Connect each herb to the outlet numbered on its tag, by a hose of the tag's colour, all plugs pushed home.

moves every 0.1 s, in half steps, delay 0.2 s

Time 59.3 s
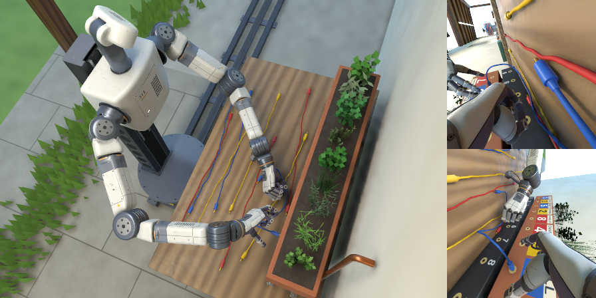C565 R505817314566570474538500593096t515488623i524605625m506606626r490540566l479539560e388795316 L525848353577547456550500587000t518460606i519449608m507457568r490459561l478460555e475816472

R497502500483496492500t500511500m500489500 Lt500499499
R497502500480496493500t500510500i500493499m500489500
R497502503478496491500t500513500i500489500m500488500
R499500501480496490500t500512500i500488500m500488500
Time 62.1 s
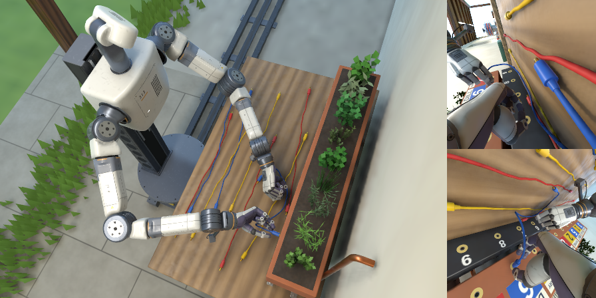C565 R506824313586516452533554577026t515527624i524567625m506567626r490540566l479539559e377801316 L525848353577547456550500587000t517461606i519449608m507457568r490459561l478460555e475816472

hold
Rt500504500m500495500
Rt500503500i500496500m500496500
Rt500503500m500496500
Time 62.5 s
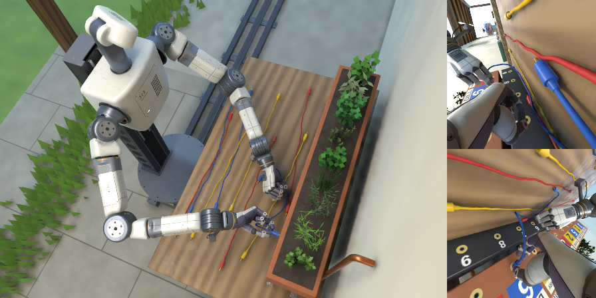C565 R506824313586516452533554577018t515530624i524564625m506562625r490540566l479539559e377801316 L525848353577547456550500587000t517461606i519449608m507457568r490459561l478460555e475816472

Rt500503500i500496500m500495500
Rt500503500i500496500m500496500 Lt500498499
Rt500504500i500496500m500496500
Ri500496500m500495500
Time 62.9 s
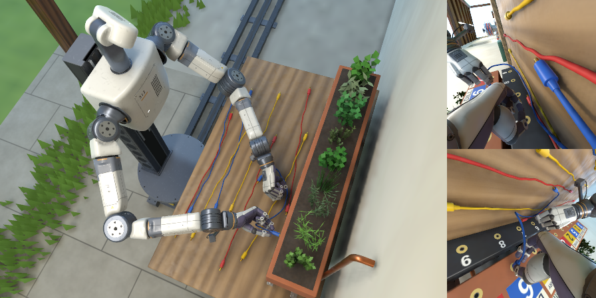C565 R506824313586516452533554577009t516534624i524559625m506557625r490540566l479539559e377801316 L525848353577547456550500587000t517461606i519449608m507457568r490459561l478460555e475816472

Rt499504500i500496500m500495500
Rt499504500i500496500m500500499
Rt500499500i500495500m500501499
R500502497i500495500
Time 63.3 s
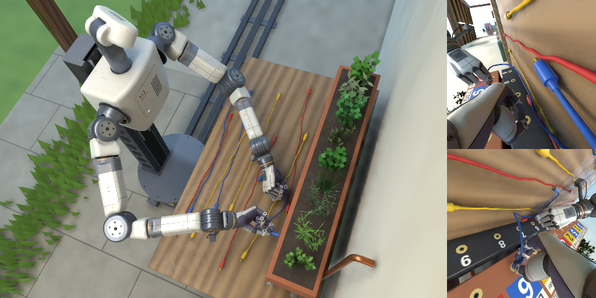C565 R506824313586516452533554577003t515537625i524555625m506554626r490540566l479539559e377801316 L525848354577547456550500587000t517461606i519449608m507457568r490459561l478460555e475816472

Rt501508497i499497498m500495498r500500499
Rt501516495i498495497m499491497r500500497l500500497
Rm499492497
R500500500t501516494i498494497m499491496r500500497
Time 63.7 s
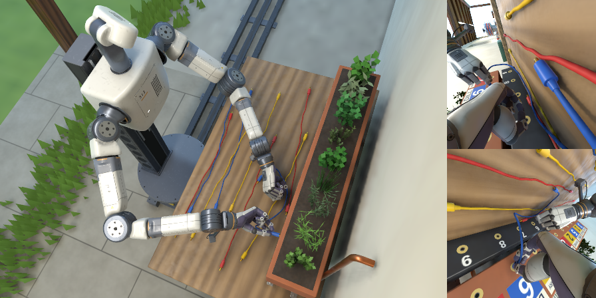C565 R506824313586516452533554577001t515537624i524553625m507555625r490540565l479539559e377801316 L525848354577547456550500587000t517461606i519449608m507457568r490459561l478460555e475816472

Rt501516494r500500497l501500498
Rm500490495l501501498
Rt502516494r500500497l500500498
Rt502517494i498492497r500500497l500500498
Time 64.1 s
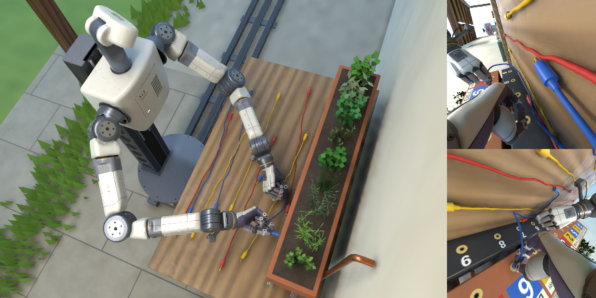C565 R506824313586516452533554577000t515539624i523553625m506555626r491540562l479540555e377801316 L525848354577547456550500587000t517461606i519449608m507457568r490459561l478460555e475816472

Rt502519493m499489495l500500498
Rt502521491i498490496m498487494r499501497l500501498
R500496497t502521491l500501498
R501492496t502521491
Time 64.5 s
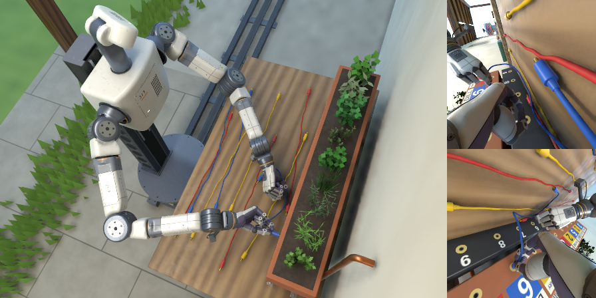C565 R506824313586516452533554577000t515539624i523554625m507555626r491540559l479540553e377801316 L525848354577547456550500587000t517461606i519449608m507457568r490459561l478460555e475816472

R504492496r500501499l500501499
R508498494t502515494i497491496m501495497
R512500495t502512495i497492497m501497498r500501499l500501499
R514500494t502514494i497490496m501496497r500502499
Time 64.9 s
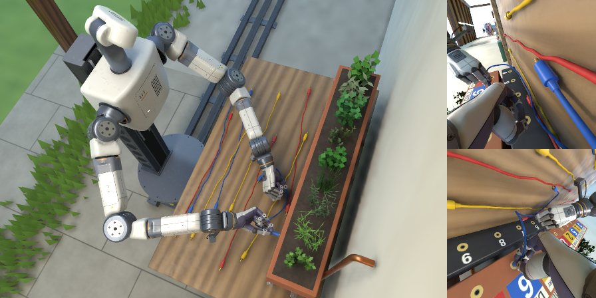C565 R506823313586516452533554577000t515543623i524554625m505548623r490541557l478541551e377800316 L525848353577547456550500587000t517461606i519449608m507457568r490459561l478460555e475816472

Rt502516493i497488495m500495497
Rt502517493i497487495
Rm499495498
hold
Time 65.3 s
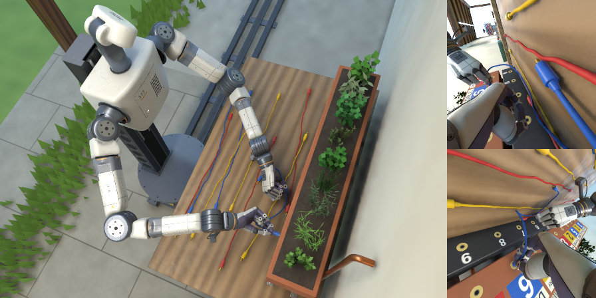C565 R507823312586516452533554577000t516544622i525555625m506547622r490543556l478542551e378800316 L524848354577547456550500587000t517461606i519449608m507457568r490459561l478460555e475816472

hold
R510498495
R511494494
R515494492
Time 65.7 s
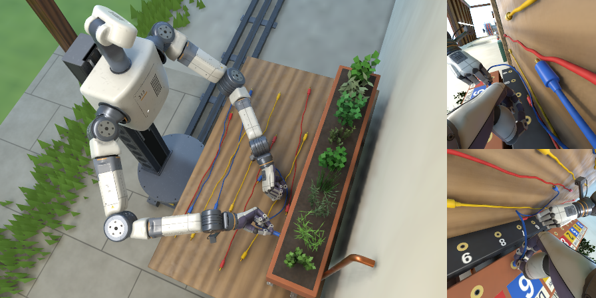C565 R507823312586517452533554577000t516545622i525555625m505546622r490543556l478542551e378800316 L524848354577547456550500587000t517461606i519449608m507457568r490459561l478460555e475816472

R522496490
R528498490t501513494i496489496m500496498e523494502
R532498488t500507497i497492497m500498499l500500501
R530498484t500502500i498495499m500501501r500499502l501499502
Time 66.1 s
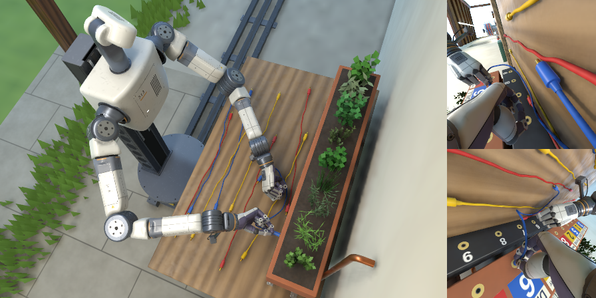C565 R507823312586517452532555577000t516547622i525554625m505546622r490543556l478542551e379800316 L524847354577546456550500587000t517461606i519449608m507457568r490459561l478460555e475816472

R530498484t499499501i498496499m501502502r500499503l501499503
R525498493r500499504l501499503
R527498497i499497499r500499503l500499503
R527500497t499502499
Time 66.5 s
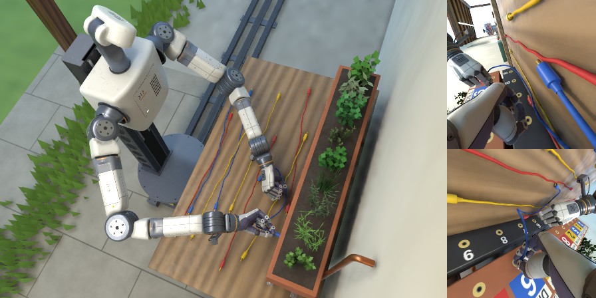C565 R508823311586517452532555577000t517544623i524552625m506545622r490542559l479541554e380799316 L524847354577546456550500587000t517461606i519449608m507457568r490459561l478460555e475816472

R527504497r500499501
R525502496
R525500493
hold
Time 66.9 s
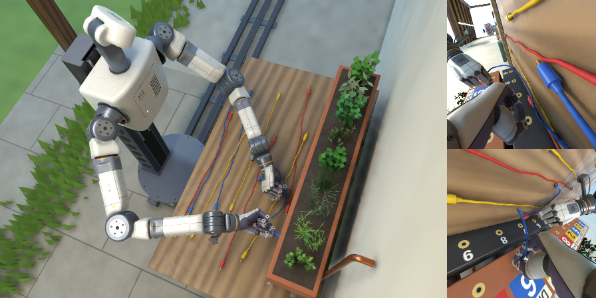C565 R508823311586517452533555577000t517543623i524551625m506544622r490541561l478540555e380799316 L524847354577546456550500587000t517461606i519449608m507457568r490459561l478460555e475816472

hold
R518500495
R511500497r500500501
R507502498t498498500i500502500m500508502r500500502l501500501
R506502500t498489502i500509501m501517504l501499502
Rt498484502i501514501m501520504r500500502l501499503
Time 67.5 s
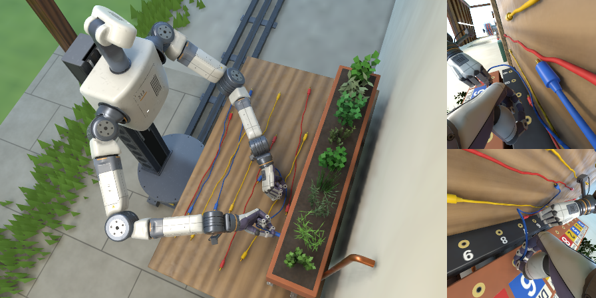C565 R508823311586517452533554577000t517544623i524552625m506545622r490541561l478540555e379799315 L525848354577547456550500587000t517461606i519449608m507457568r490459561l478460555e475816472

R506502503t498485502i501515501m501523505r500500502
Rt499491500i500513500m501523504r500500502l500500502
Ri499512501m501524505r500500502
Ri498511501m501525506
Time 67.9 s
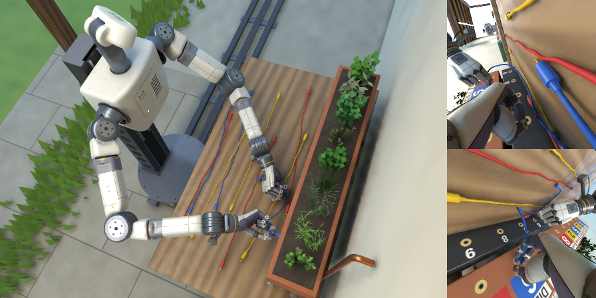C565 R507822310586516451534554577012t515530625i525560624m506552621r490541564l479539558e379799315 L524848353577547456550500587000t517461606i519449608m507457568r490459561l478460555e475816472

R508508515i498510502m501526507
R498498523i498509502m501527507
R490486532m501528507
R484472539m502528506
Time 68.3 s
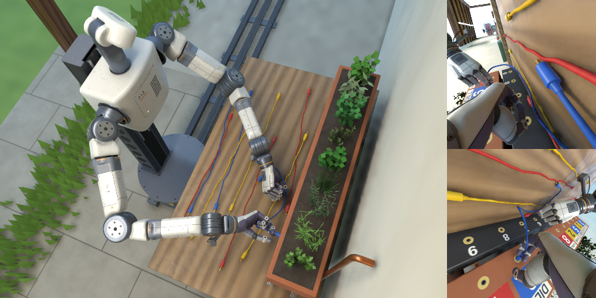C565 R507821308586515451534555576022t515526624i524568624m505559621r490541566l479539559e378798315 L524848353577547456550500587000t517461606i519449608m507457568r490459561l478460555e475816472

R480460520i500497500m501500500
R483472507i501494499m500485498
Ri501494499m499483498
Ri501496500
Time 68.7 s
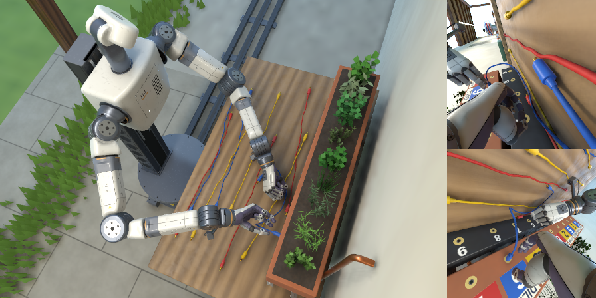C565 R504816314586516452533555577038t515526624i522574626m507585627r490541566l479539559e375797314 L525848354577547456549500587000t517461606i519449608m507457568r490459561l478460555e475816472

Rm500496499
hold
Rt500496501i500505501m500495498
Rt500485502i498518502m499484486
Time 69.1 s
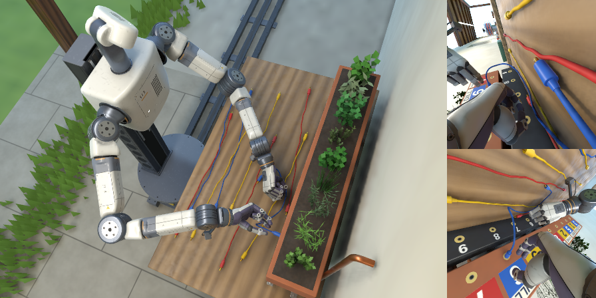C565 R503815314586516452533554577027t515526624i524567626m506568625r490541566l479539559e374796314 L525848354577547456550500587000t517461606i519449608m507457568r490459561l478460555e475816472

R500500500t500472501i495530500m499477469
Rt500468498i495531497m500482457
Rt501476497i494520496m501493466
Rt500488497m501498484
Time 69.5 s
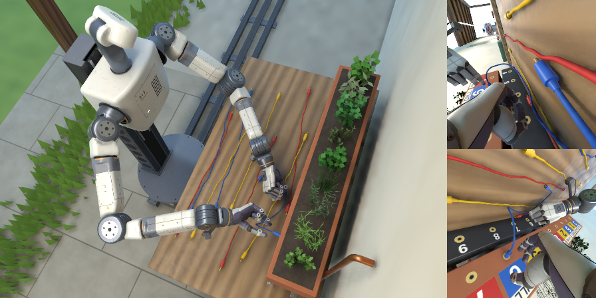C565 R503815314586516452533554577049t515506626i521591627m505547601r490541566l479539559e374796314 L525848353577547456550500587000t517461606i519449608m507457568r490459561l478460555e475816472

Ri497503499m500500495
Rm500500497
Rt500499500
hold
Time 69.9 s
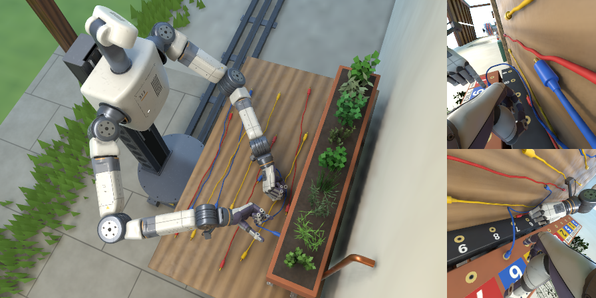C565 R503815314586516452533554577071t515489623i516606624m506543576r490541566l479539559e374796314 L525848353577547456550500587000t517461606i519449608m507457568r490459561l478460555e475816472

hold
R499504507501506501500t500511502i500494502 L496496510500498503500
R498506517502512504500t500512502i500488502 L494490522502496504500t500502500i500497500m499500501r500500501
R497510530503522505500t500513501i500488502 L492482539503492508500t500509501i499488500m499500502r500500502l501501502
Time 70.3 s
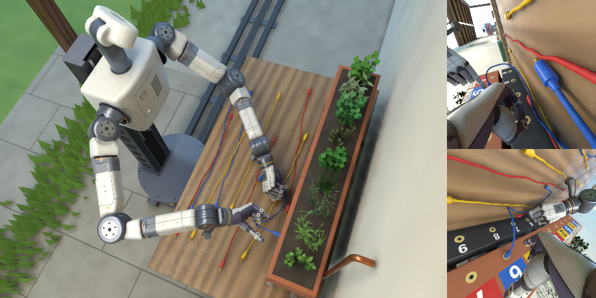C565 R503815314586516451533554577072t515488623i515606624m506543574r490541566l479539559e374796314 L525848354577547456550500587000t517461606i519449608m507457568r490459561l478460555e475816472

R496512537505532507500t500509497i500489497 L492476554505490510500t500513500i498483500r499499503l501502503
R497514540507536507500t500509492i500490492 L495476560505488512500t500512501i498486500m500500502r499500503
R499514540510538507500t500511485i500488484 L501482562505488512500t500506500m500500502r500500502l500500502
R502516540512538505500t501510485i501489485 L509486562505486512500m500500504
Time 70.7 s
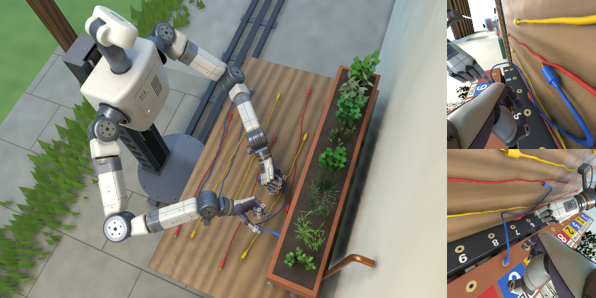C565 R502818321573522436546554571044t515506622i515587623m506543574r490541566l479539559e379803317 L523843364576554463543501590013t517473607i517434608m506457571r490458564l479462558e474820481

R504516541512536505500t501511489i501490490 L518492564503486511500r500501501
R503516538512536505500t501512495i501490497 L522494563503488511500l500500501
R502516540513536504500t500502499i500499499 L522494563502488513500r500501501
R504516541514536502500t500505498i501495498m500500498r500500498l500500498 L519494563502486513500
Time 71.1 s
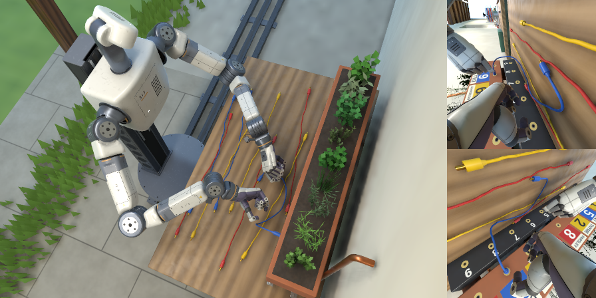C565 R502822328553531421562550561023t516520607i517573608m506543574r490541566l479539559e389810324 L526842378574561472535502594016t517474607i517431608m506457574r490459565l479461559e475821491

R504516541516534501500t500501500i500497500m500500501r499500500l500500501 L519496563503486511500
R504516541516534501500m500500501r500500501l500500501 L520496564503486511500
R502516540515534498500i500500501m500500501 L523494564502486510500
R504516541514534496500t501505498i501495498m500500498r500500499l500500499 L520494564502484510500
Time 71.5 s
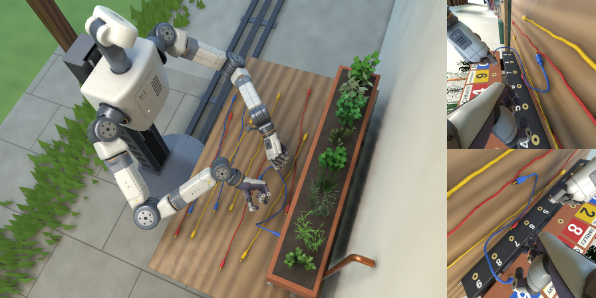C565 R501825335535539415574545551017t516524606i517569607m506543574r490541565l479539559e397815331 L529841390572567479526502596016t517475607i517431608m506457574r490460566l479461560e476821497

R502518540515536495500t501502500i500499500m500501500r500499500l501500500 L520494564502484510500
R502516540514536494500t500503499i500496499m500500499r500500499l500500499 L520496564502484507500
R502516540514534491500t500499501i500502501m500500501r500500501l500500501 L520494564500484506500
R504516541512534489500 L520494564502484504500
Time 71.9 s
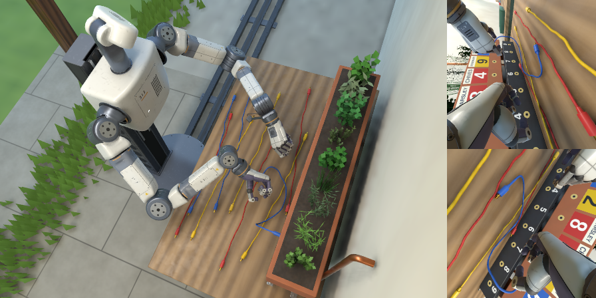C565 R501829345511549414587537532014t517526606i517566607m506544573r490540566l479539559e407821343 L534840405568572488514503599016t517475607i517431608m506457574r490460566l479461560e476820508

R503516538512534489500 L520494564502482504500
R502518540511534488500 L519496563500482503500
R502518540509534487500 L519496563500482500500
R502516540508534485500l500500499 L520494564501482499500
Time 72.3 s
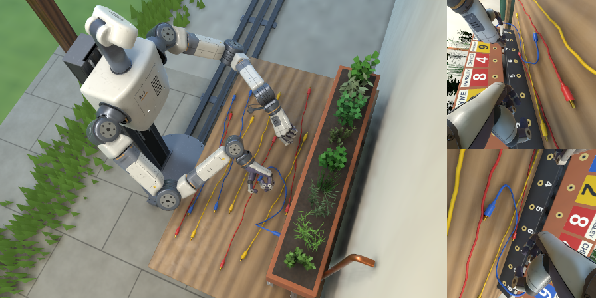C565 R501833353495556418595527513015t517526607i518568608m506543574r490540566l478539560e413824353 L538839419567574497502503600016t517475607i517431608m506457574r490460566l479461560e474819517

R502516540505534486500 L520494564503482497500
R502516540505532486500 L520494564501484496500
R502516540503532484500 L520496564501484496500
R502516540502534483500 L520494564503484494500
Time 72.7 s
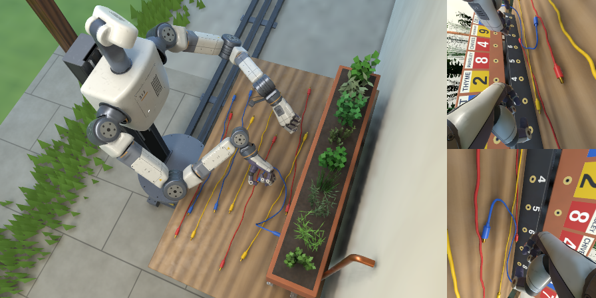C565 R501836360483561422598518492015t517526607i518568608m506543574r490540566l478539559e417826361 L542837431568573505490502600016t517475607i517431608m506457574r490460566l479461560e472818523

R501518541501534484500 L519494563504482493500
R501518541501534484500e523490540 L519494563504484493500
R502516540499532486500e527482530 L519496560504484493500
R503512530499526489500e524482521 L517496547503488494500
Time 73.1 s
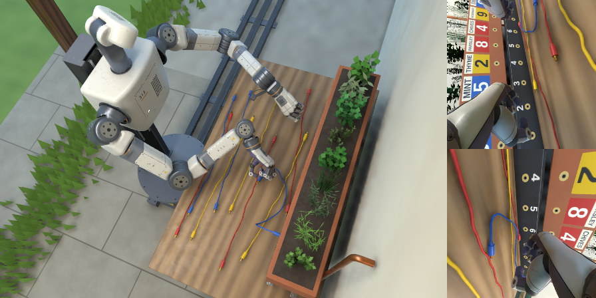C565 R501840370471565430594506466015t517526607i518568608m506543574r490540566l478539559e422827374 L547836446570569516477501597016t517475607i517431608m506457574r490460566l479461560e469817532

R501508520500518492500e515488516 L510498531503492497500
R500504508 L505498515
hold
hold
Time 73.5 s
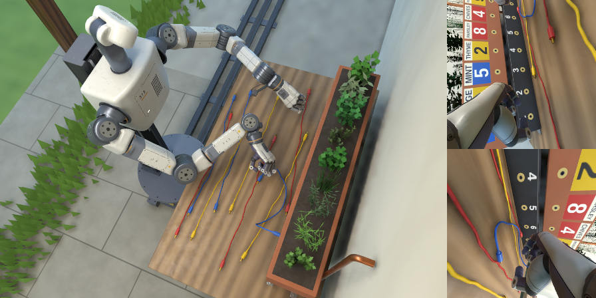C565 R501842375465567434588500453015t517526607i518568608m506543574r490540566l478539559e426824377 L549835454571567521471500596016t517475607i517431608m506457574r490460566l479461560e467816536

L500500500
hold
hold
L500498500
L499498501
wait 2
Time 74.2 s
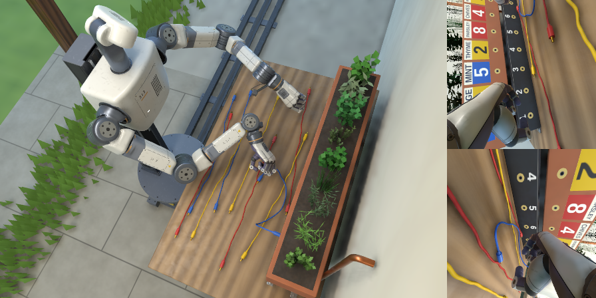C565 R501842375465567434588500453015t517526607i518568608m506543574r490540566l478539559e426824377 L549835454571567521471500596016t517475607i517431608m506457574r490460566l479461560e467816536

hold
R499510499
R499520499e500498492
R497532497e499496483
R497536495e500496482
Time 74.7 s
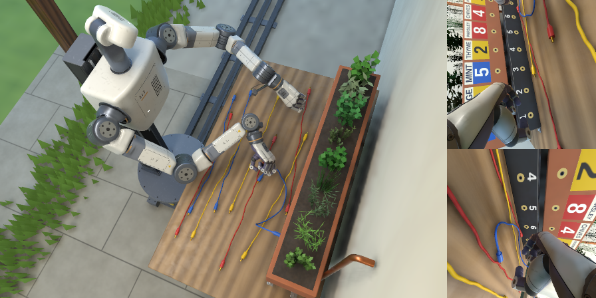C565 R501844375465567434588500453015t517526607i518568608m506543574r490540566l478539559e425824377 L549835454571567521471500596016t517475607i517431608m506457574r490460566l479461560e467816536

R497534495e499498486
R498526496e500498492
Re501498496
R499504501
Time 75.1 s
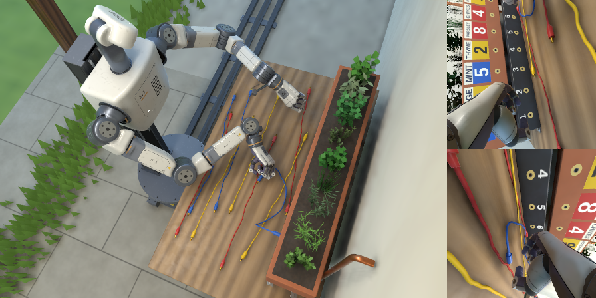C565 R500850374465566434588500453015t517526607i518568608m506543574r490540566l478539559e425823374 L549835454571567521471500596016t517475607i517431608m506457574r490460566l479461560e467816536

hold
hold
R503510497
R504520496
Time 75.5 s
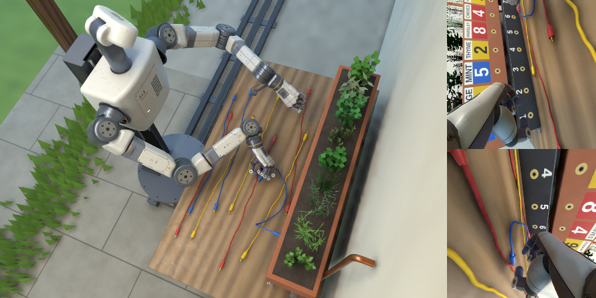C565 R500851374465567434588500453015t517526607i518568608m506543574r490540566l478539559e425823373 L549835454571567521471500596016t517475607i517431608m506457574r490460566l479461560e467816536

R503528497
R500526500e500500500
R497518503e503498497
hold
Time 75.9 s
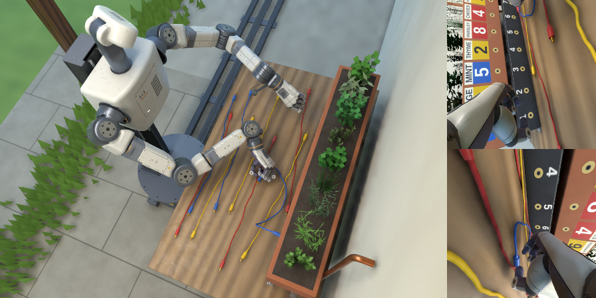C565 R500856373465567434588500453015t517526607i518568608m506543574r490540566l478539559e425824374 L549835454571567521471500596016t517475607i517431608m506457574r490460566l479461560e467816536

hold
R499504501
Rt502504500i500495500
hold
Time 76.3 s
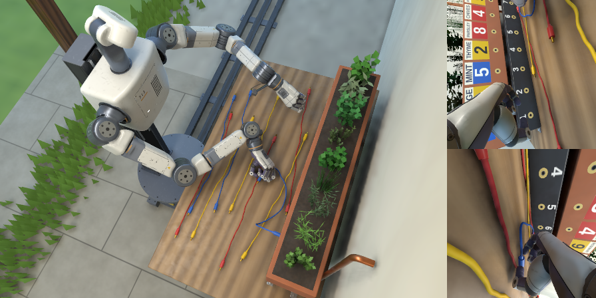C565 R500857374465567434588500453015t516526606i518568608m506543574r490540566l478539559e425824373 L549835454571567521471500596016t517475607i517431608m506457574r490460566l479461560e467816536

Ri500495500
Rt502503500i501495500
Ri501495500
R501504499500502500500t502499500i501495500
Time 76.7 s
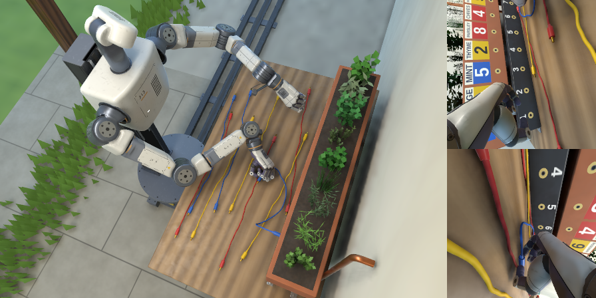C565 R500857374465567434588500453010t516528606i518563608m506543574r490540566l478539559e425824374 L549835454571567521471500596016t517475607i517431608m506457574r490460566l479461560e467816536

Rt502498500i500495500
Rt502501500i500499499
Rt502505499i500498498m500500499r500500499
Rt503509498i501494497m500500497r500500497l501501498
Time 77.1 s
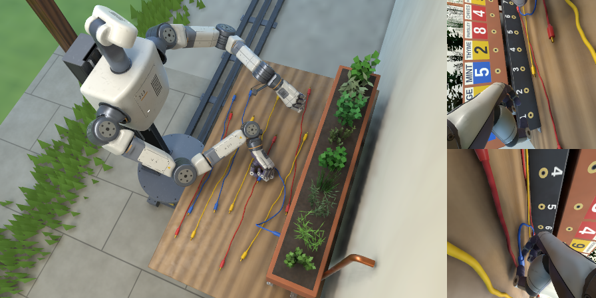C565 R500857374465567434588500453008t515528606i519558608m506543574r490540566l478539559e425824374 L549835454571567521471500596016t517475607i517431608m506457574r490460566l479461560e467816536

Rt503512496i502490495l501501497
Rt503511496i502489495m500500497r500500497
Rt503511495i502489494m500500497r500500497l501500498
R500504497t503512495i502488494m500500497r500500497l500500498
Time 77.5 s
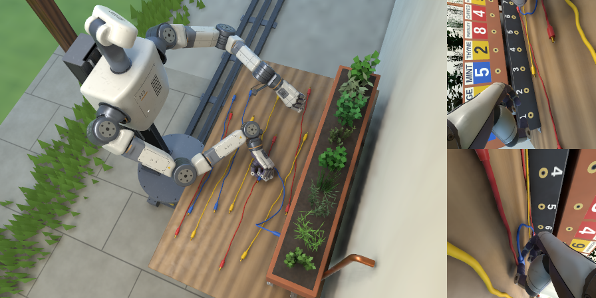C565 R500857374465567434588500453003t516532606i519557608m506544571r490540564l479540557e425824374 L549835454571567521471500596016t517475607i517431608m506457574r490460566l479461560e467816536

Rt503512494m500500497r500500497l500500498
Ri503487493m500500497r500500497l500500498
hold
Rm500500497r500501497l500501498
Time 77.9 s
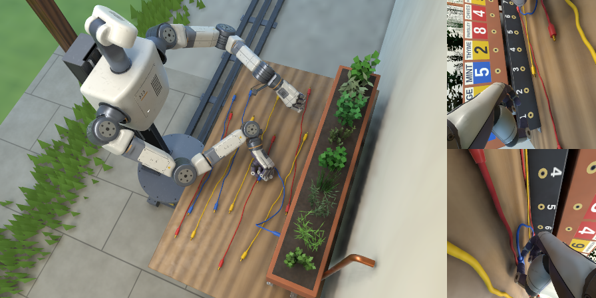C565 R500857374465567434588500453002t516533607i518557609m506544568r490540560l479540554e425824374 L549835454571567521471500596016t517475607i517431608m506457574r490460566l479461560e467816536

hold
hold
Rm500501498r499501499l500501499
hold
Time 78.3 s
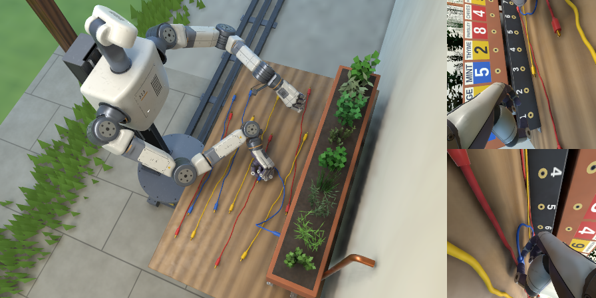C565 R500857374465567434588500453002t516533607i518557609m506544564r490541557l478541552e425824374 L549835454571567521471500596016t517475607i517431608m506457574r490460566l479461560e467816536

hold
Rr500501499l500500499
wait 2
R501492496
R504478496
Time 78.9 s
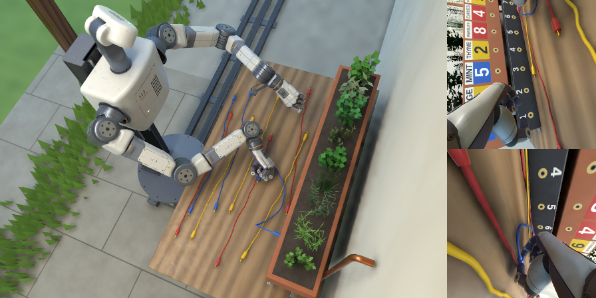C565 R500857374465567434588500453003t516533607i518557609m506545563r490542556l478542551e425824374 L549835454571567521471500596016t517475607i517431608m506457574r490460566l479461560e467816536

R504468496
R501468499
R500478500
hold
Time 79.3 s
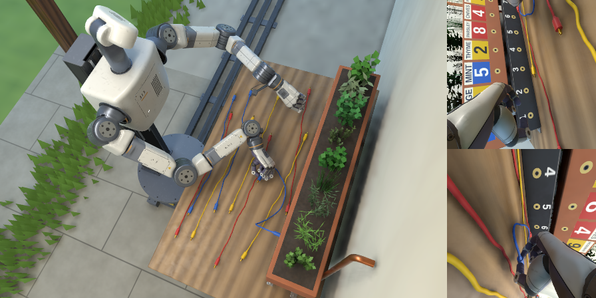C565 R500851374465567434588500453003t517533607i518557609m506545563r490542556l478542551e426822373 L549835454571567521471500596016t517475607i517431608m506457574r490460566l479461560e467816536

hold
hold
R501496499503494503500
R504494496506488503500
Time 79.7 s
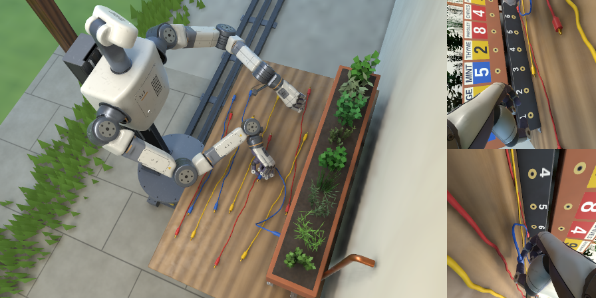C565 R501850374465567434588500453003t517533607i518557609m506545563r490542556l478542551e426822373 L549835454571567521471500596016t517475607i517431608m506457574r490460566l479461560e467816536

R507490490510478504500
R508488488516472506500
R506484487517468508500
R508482488515466508500
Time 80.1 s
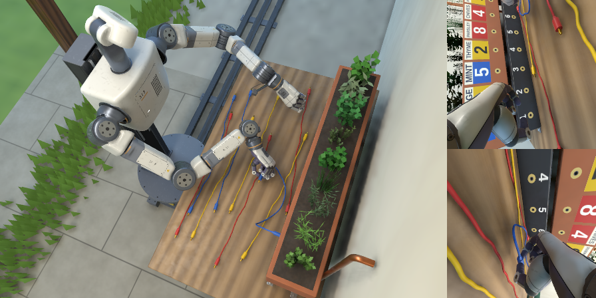C565 R502849372471569434593504463003t517533607i518557609m506545563r490542556l478542551e425822369 L549835454571567521471500596016t517475607i517431608m506457574r490460566l479461560e467816536

R508484488512466508500
R509484487513468509500
R509486487513466509500
R511486485509466508500
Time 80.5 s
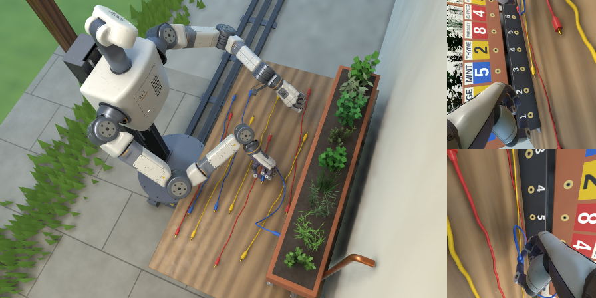C565 R504845370483575437599514490003t517533607i518557609m506545563r490542556l478542551e420821359 L549835454571567521471500596016t517475607i517431608m506457574r490460566l479461560e467816536

R509490484507464507500
R510494482506464505500
R510498482503464505500
R510500482502464504500e484486464
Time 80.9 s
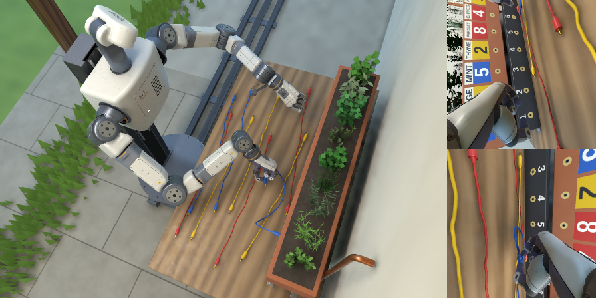C565 R507843366495578438597519517003t517533607i518557609m506545563r490542556l478542551e417820352 L549835454571567521471500596016t517475607i517431608m506457574r490460566l479461560e467816536

R512500481500464500500
R512500481500464497500
R512500481501462496500
R512500481500464494500
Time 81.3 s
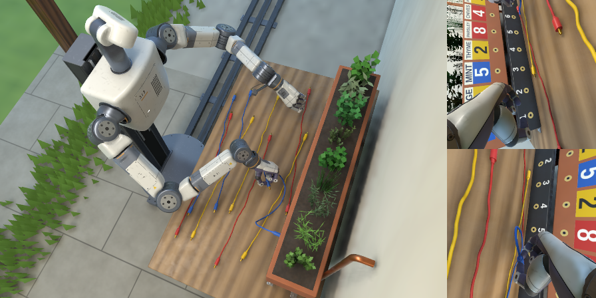C565 R510843363510578439589520541003t517533607i518557609m506545563r490542556l478542551e413817345 L549835454571567521471500596016t517475607i517431608m506457574r490460566l479461560e467816536

R512500481500464492500
R512502484499464489500
R512502484499464489500
R509506484501466487500
